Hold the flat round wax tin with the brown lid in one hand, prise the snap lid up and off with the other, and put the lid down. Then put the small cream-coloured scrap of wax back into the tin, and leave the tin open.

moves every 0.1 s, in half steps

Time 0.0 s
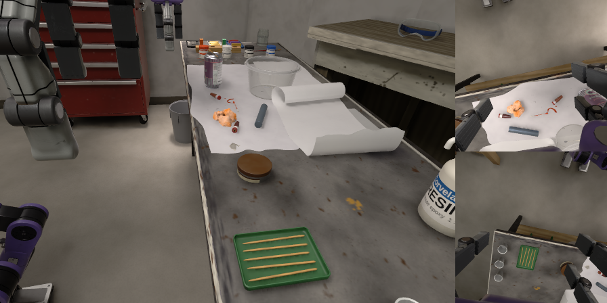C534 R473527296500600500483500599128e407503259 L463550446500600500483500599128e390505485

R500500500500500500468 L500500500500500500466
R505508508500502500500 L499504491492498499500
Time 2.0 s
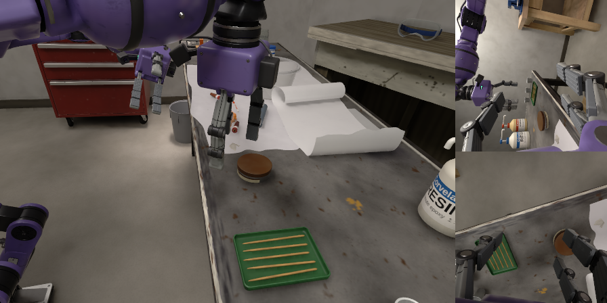C534 R504565344499600500536501593096e436511294 L458566402516515402463593508094e374552503

R530538546501514498500 L501514464459498501500e500632477
R538548557500518500500 L503516454449500504500e503666454
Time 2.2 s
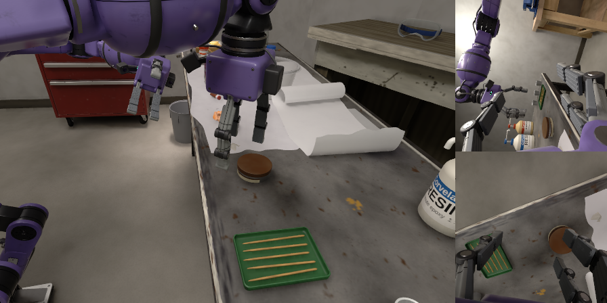C534 R508570349500600500541500591096e439513299 L458568398516499401463592493094e374566501

R545554567500522500500 L504518450440502505500e501688423
R547556572501522498500 L504520450436504505500e496688398
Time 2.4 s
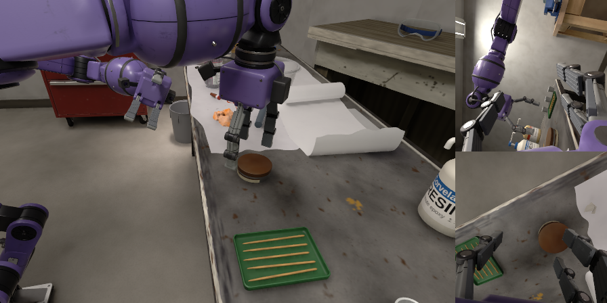C534 R513576357499600500549501587096e442517309 L458570393515476404460588472094e374586493

R542550563501520498500 L501516453441504503500e495662385
R531540548501516498500 L500512461456502502500e491620396
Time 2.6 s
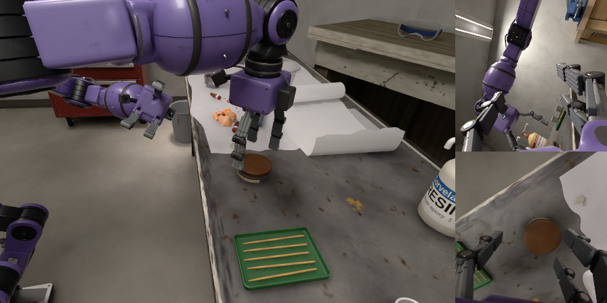C534 R518582364499600500555501583096e445522319 L458572388514457411459579455094e373605480

R520524531501510498500 L501508475471502502500e491576422
R509510514 L501504487487500501500
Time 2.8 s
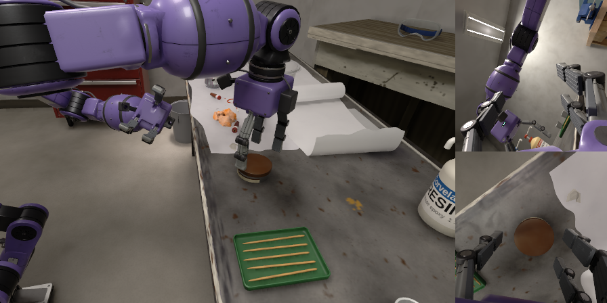C534 R519584367499600500558501582096e446524325 L459573386514450415458575449094e372613471

hold
hold
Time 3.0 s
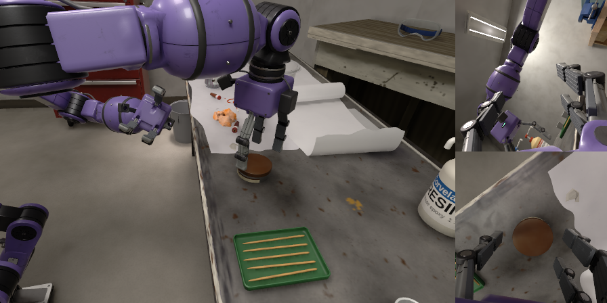C534 R519584367499600500558500582096e446525326 L459573386515449415458575448094e372615470

R500498500
hold
hold
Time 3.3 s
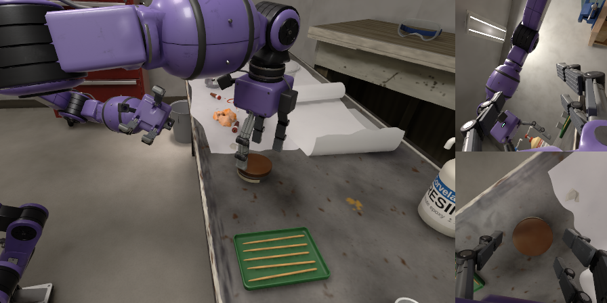C534 R519584367500600500558500582096e446525326 L459573386515449415458575448094e372614470

R500508500 L500500496494502500500
R502520501500500500467 L500502489487504501500e500528461
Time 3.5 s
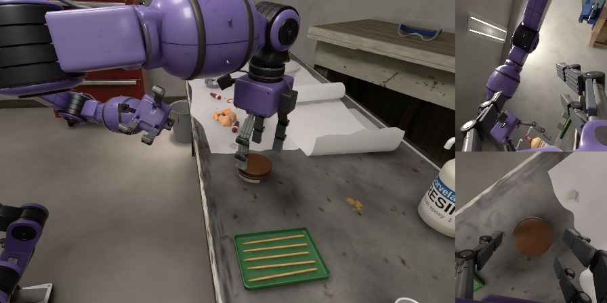C534 R519584367500600500558500582096e446525326 L459573386514449415458575448094e372615469

R502528501 L502506484478504502500e498546433
R502528501 L503506480470504501500e496554409
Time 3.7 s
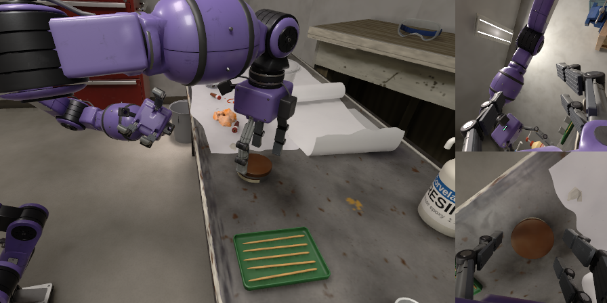C534 R520587367500600500558500582096e446526326 L459573384513444419457571444094e372620462

R500518500 L503508475466504500500e498552394
L504508474466506500500e499544390
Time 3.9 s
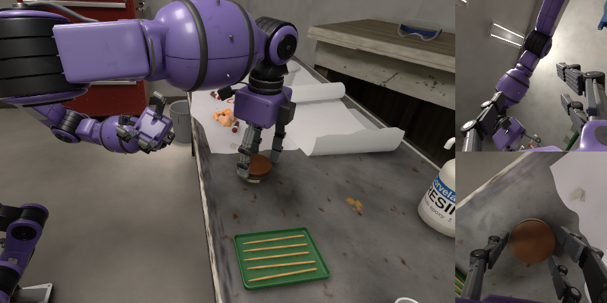C534 R520590367500600500558500582075e446527326 L459574381512431428455561434094e372626451

L503508475466506500500e502534389
L503508475466506500500e502524389
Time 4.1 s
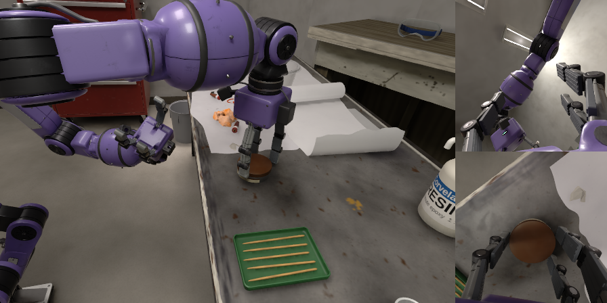C534 R520590367500600500558500582074e446527326 L459575379510423438454552428094e372630438

L503508475466506500500e505514393
L505506476466506500500e508504394
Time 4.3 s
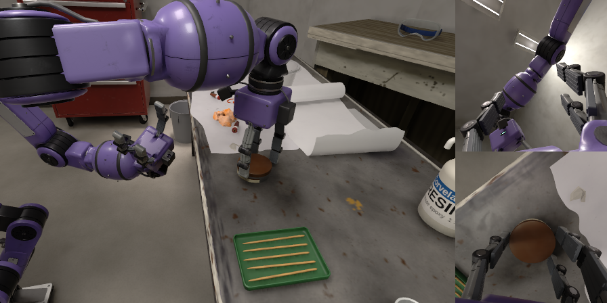C534 R520590367500600500558500582074e446527326 L460576376509415448452542423094e372632426

L504504478467508498500e512496397
L504504478465508497500e516490403
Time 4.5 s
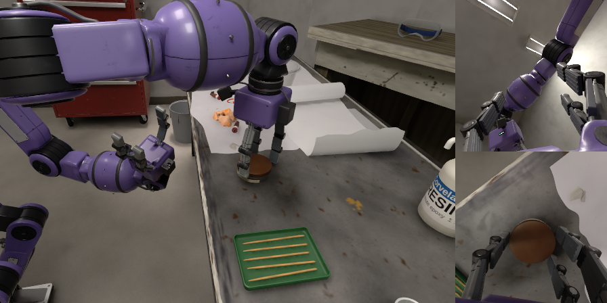C534 R520590367500600500558500582074e446527326 L460577373506409459450532420094e373631415

L503506480465508497500e518482408
L503504482467508496500e520476414
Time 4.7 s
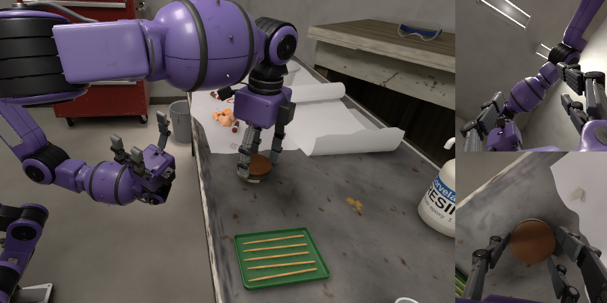C534 R520590367500600500558500582074e446527326 L461577371504404472448522418094e375629405

R500484500 L502504484467508496500e522470421
R498462499 L503504486467508496500e523466428
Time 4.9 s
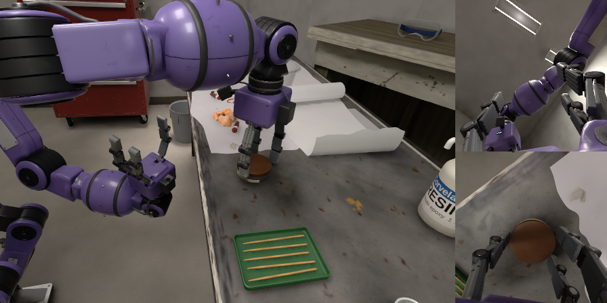C534 R520589367499600500558500582074e446527326 L461578370503402481446515417094e378626396

R477442500 L502502488474506496500
R449432500 L502500490480506497500
